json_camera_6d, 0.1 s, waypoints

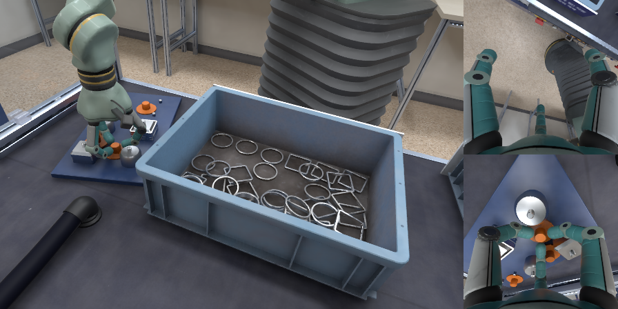R -245 -14 629, -6 75 65, -97 9 -20, 25, tips 0 -21 133, 18 10 133, -18 10 133. L 698 -312 534, -7 75 65, -83 32 -46, 142, tips 0 82 147, 71 -41 147, -71 -41 147. Base. Camera 443, 7 -75 -65
{"right": {"position": [-0.245, -0.014, 0.629], "rotation": [0.214, 0.650, -0.729, -0.975, 0.093, -0.203], "gripper": 0.025, "thumb": [0.000, -0.021, 0.133], "index": [0.018, 0.010, 0.133], "middle": [-0.018, 0.010, 0.133]}, "left": {"position": [0.698, -0.312, 0.534], "rotation": [0.555, 0.574, -0.602, -0.829, 0.321, -0.458], "gripper": 0.142, "thumb": [0.000, 0.082, 0.147], "index": [0.071, -0.041, 0.147], "middle": [-0.071, -0.041, 0.147]}, "base": [0.000, 0.000, 0.000]}

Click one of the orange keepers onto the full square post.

{"right": {"position": [-0.245, -0.012, 0.632], "rotation": [0.200, 0.649, -0.734, -0.978, 0.082, -0.193], "gripper": 0.016, "thumb": [0.000, -0.015, 0.133], "index": [0.013, 0.008, 0.133], "middle": [-0.013, 0.008, 0.133]}, "left": {"position": [0.698, -0.311, 0.535], "rotation": [0.555, 0.574, -0.602, -0.829, 0.321, -0.458], "gripper": 0.142, "thumb": [0.000, 0.082, 0.147], "index": [0.071, -0.041, 0.147], "middle": [-0.071, -0.041, 0.147]}, "base": [0.000, 0.000, 0.000]}
